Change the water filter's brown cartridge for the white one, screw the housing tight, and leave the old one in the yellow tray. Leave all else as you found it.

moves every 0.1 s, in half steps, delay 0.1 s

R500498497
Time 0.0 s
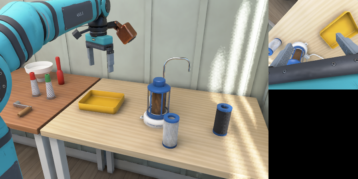C526 R466575455500600500427500568110

E509510
E530534
E559568
E587599
E604619
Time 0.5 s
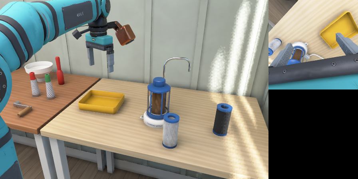C526 R466575455500600500427500568110

E607622
E593607
E566576
hold
hold
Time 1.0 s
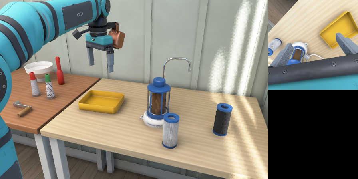C526 R466575455500600500427500568110

hold
hold
hold
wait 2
R531502501500524500460
R565506505500548500460
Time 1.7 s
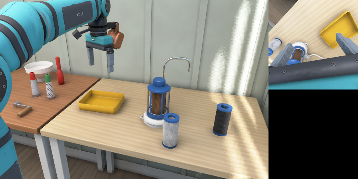C526 R467575455500600500427500569110

R600510508500574500460
R621514509500590500500
R631516510500598500500
R637516509501602498500
R638516511501602498500
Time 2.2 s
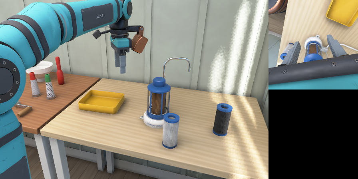C526 R488578457499600500475500597069

R638516511500602498500
R638516510500602498500
R634516511498600498500
R620514509499590498500
R599512507499574498500
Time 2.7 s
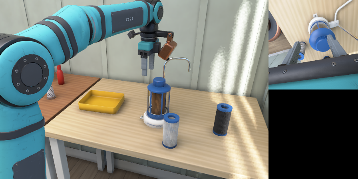C526 R516582460499600500546500589069

R562506502499548498500
R530502500
hold
hold
hold
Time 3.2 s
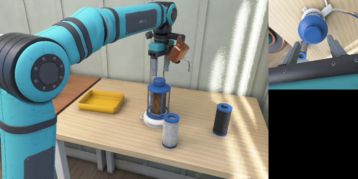C526 R527583461500600500568500573069

hold
hold
R499496496
R499494496
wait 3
R496520498
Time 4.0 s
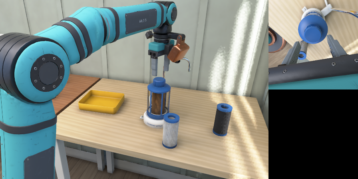C526 R527583460500600499568500573069

R494540500
R493554501
R496554501
R497544500
R499534499
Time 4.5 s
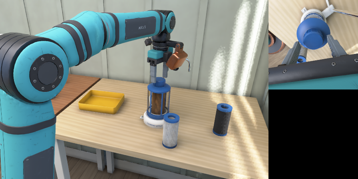C526 R526592461500600499568500573069

hold
R499508496
hold
hold
hold
